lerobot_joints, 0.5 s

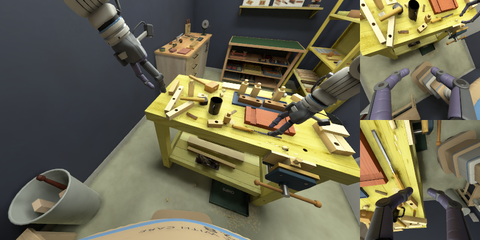R joints 105 53 -99 87 -80 16 -25, 446 -359 1065, 12 23 -97, -87 49 0, 30, tips 0 -23 146, 0 23 146. L joints 125 24 -91 86 -78 32 -145, 431 104 1254, 15 -40 -90, -63 -74 22, 46, tips 0 31 146, 0 -31 146. Torso joints 585. Base. Head 4 46. Camera 97 6 1455, 69 5 -72, 7 -100 0
{"right_j1.pos": 105.4, "right_j2.pos": 53.2, "right_j3.pos": -99.1, "right_j4.pos": 86.7, "right_j5.pos": -79.8, "right_j6.pos": 15.6, "right_j7.pos": -25.0, "right_grip.pos": 24, "right_thumb_x.pos": 0.0, "right_thumb_y.pos": -23.3, "right_thumb_z.pos": 146.3, "right_index_x.pos": 0.0, "right_index_y.pos": 23.0, "right_index_z.pos": 146.5, "left_j1.pos": 125.2, "left_j2.pos": 23.8, "left_j3.pos": -90.6, "left_j4.pos": 86.0, "left_j5.pos": -77.8, "left_j6.pos": 32.2, "left_j7.pos": -144.8, "left_grip.pos": 36, "left_thumb_x.pos": 0.0, "left_thumb_y.pos": 31.4, "left_thumb_z.pos": 145.8, "left_index_x.pos": 0.0, "left_index_y.pos": -30.7, "left_index_z.pos": 146.5, "t1.pos": 584.5, "forward.pos": 0.0, "left.pos": 0.0, "turn_left.pos": 0.0, "pan.pos": 3.8, "tilt.pos": 45.8}

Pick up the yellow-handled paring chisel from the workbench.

{"right_j1.pos": 105.5, "right_j2.pos": 53.0, "right_j3.pos": -99.1, "right_j4.pos": 86.7, "right_j5.pos": -79.8, "right_j6.pos": 15.5, "right_j7.pos": -24.7, "right_grip.pos": 23, "right_thumb_x.pos": 0.0, "right_thumb_y.pos": -23.3, "right_thumb_z.pos": 146.3, "right_index_x.pos": 0.0, "right_index_y.pos": 23.3, "right_index_z.pos": 146.6, "left_j1.pos": 125.2, "left_j2.pos": 24.0, "left_j3.pos": -90.7, "left_j4.pos": 86.0, "left_j5.pos": -77.8, "left_j6.pos": 32.3, "left_j7.pos": -145.1, "left_grip.pos": 36, "left_thumb_x.pos": 0.0, "left_thumb_y.pos": 31.2, "left_thumb_z.pos": 145.8, "left_index_x.pos": 0.0, "left_index_y.pos": -30.8, "left_index_z.pos": 146.3, "t1.pos": 584.5, "forward.pos": 2.7, "left.pos": -117.1, "turn_left.pos": 12.8, "pan.pos": 3.8, "tilt.pos": 45.8}
